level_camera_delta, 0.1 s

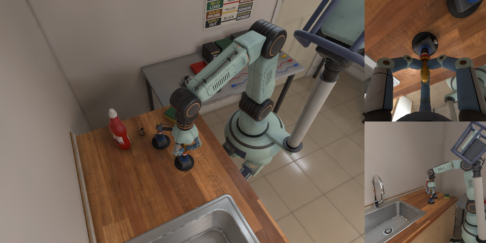R 7 731 484, 0 100 1, 60 0 80, 10, tips 0 -14 132, 12 6 132, -10 6 132. Base. Camera 834, 0 76 65, 100 0 0

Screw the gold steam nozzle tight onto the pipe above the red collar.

R500501500500486500502t500498500i502501500m498501500 B500500500
